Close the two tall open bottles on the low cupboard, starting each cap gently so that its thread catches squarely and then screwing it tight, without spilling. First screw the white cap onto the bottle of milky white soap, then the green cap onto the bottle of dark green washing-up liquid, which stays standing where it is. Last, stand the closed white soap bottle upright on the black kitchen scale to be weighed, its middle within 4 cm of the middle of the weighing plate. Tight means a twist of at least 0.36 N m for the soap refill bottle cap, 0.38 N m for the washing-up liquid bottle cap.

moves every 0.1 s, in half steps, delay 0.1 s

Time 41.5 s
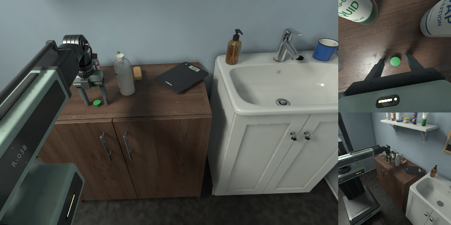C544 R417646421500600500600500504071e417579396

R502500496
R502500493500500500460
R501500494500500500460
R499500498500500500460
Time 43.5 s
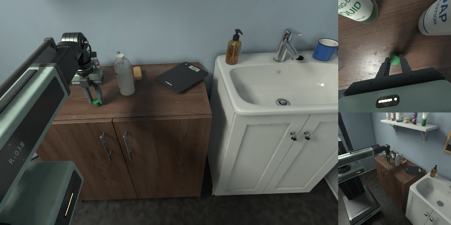C544 R417643420500600500600500504032e417577395

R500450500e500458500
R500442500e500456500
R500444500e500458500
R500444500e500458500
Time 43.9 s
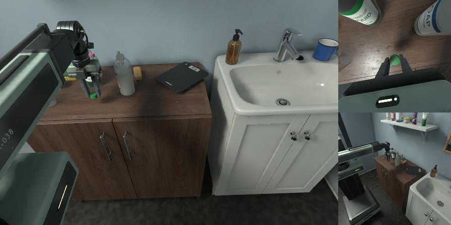C544 R417632420500600500600500504033e417565395

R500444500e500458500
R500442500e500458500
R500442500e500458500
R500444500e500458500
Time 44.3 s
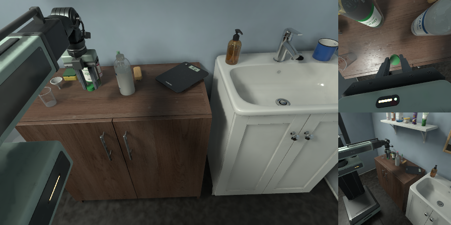C544 R417623420500600500600500504033e417557395

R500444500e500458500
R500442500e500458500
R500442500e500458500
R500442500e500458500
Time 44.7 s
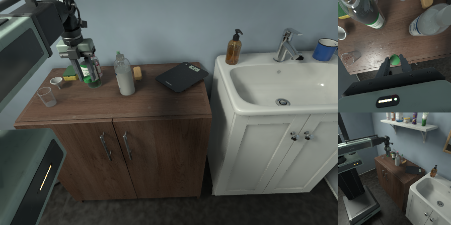C544 R417613420500600500600500504032e417547395

R502444499e500458500
R502444499e500458500
R500444500e500458500
R500446500e498458501
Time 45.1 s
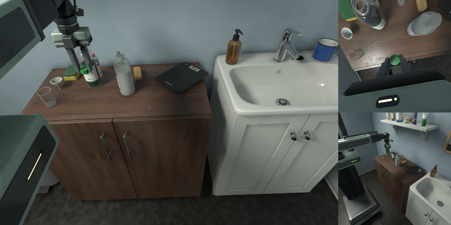C544 R417603420500600500600500504031e418537395

R500454500e498458501
R500466500e498468501
R500484500e498484501
R500498500
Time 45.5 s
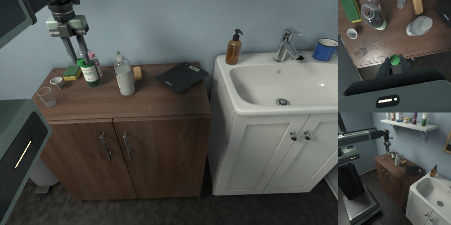C544 R417595420500600500600500504031e417528395

hold
hold
hold
R493500508500474500500
R482500516500446500500
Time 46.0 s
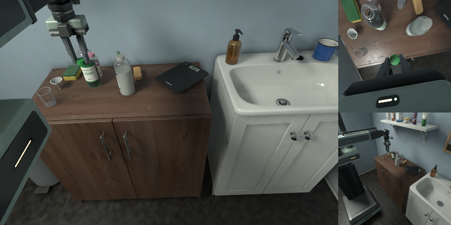C544 R417595420500600500600500507031e418528395

R469500531500428500500
R456500544500414500500
R450500550500406500500
R450500550502406499500
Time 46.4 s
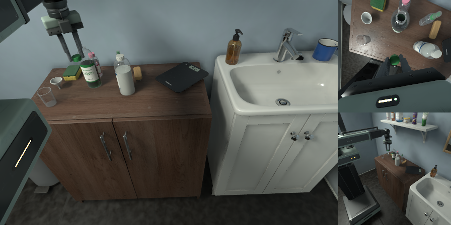C544 R409595428500600499579500561031e412528402

R449500549503406500500
R449500549501406502500
R450500550500406500500
R452500549500406500500
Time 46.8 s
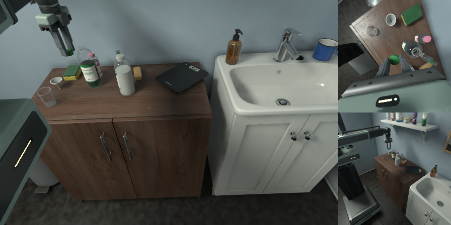C544 R398595439500600500518500598031e402528413

R456500541501406502500
R464500535501408502500
R475500524500428500500
R485500514500454500500
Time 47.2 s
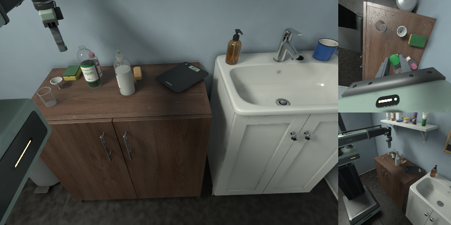C544 R389595448500600499451500587031e394528423

R495500506503476500500
hold
R502500499500500500500
hold
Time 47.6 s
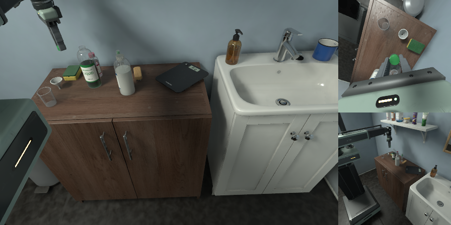C544 R388595449500600500438500578031e392528424

hold
R500500500
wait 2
R510500503500502500500
R523500510500504500500
R543500520500506500500
R558500526500508500500
